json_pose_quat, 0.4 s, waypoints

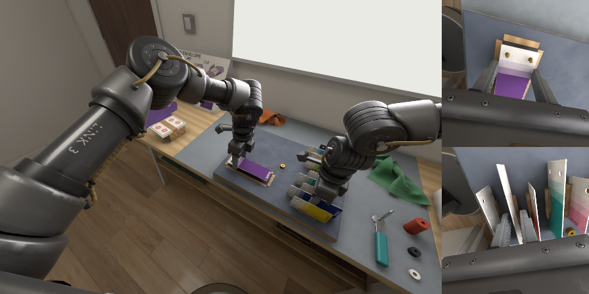R 442 -235 866, 0 1 -100, 91 -42 -1, 18. L 582 7 855, 0 0 -100, 91 -42 0, 57. Base. Camera 132 12 1350, 71 11 -69, 15 -99 0
{"right": {"position": [0.442, -0.235, 0.866], "rotation": [0.004, -0.843, -0.538, 0.000], "gripper": 0.018}, "left": {"position": [0.582, 0.007, 0.855], "rotation": [0.002, 0.842, 0.539, 0.000], "gripper": 0.057}, "base": [0.000, 0.000, 0.000]}

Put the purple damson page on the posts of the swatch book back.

{"right": {"position": [0.441, -0.235, 0.863], "rotation": [0.003, -0.843, -0.538, -0.001]}, "left": {"position": [0.582, 0.007, 0.854], "gripper": 0.053}}
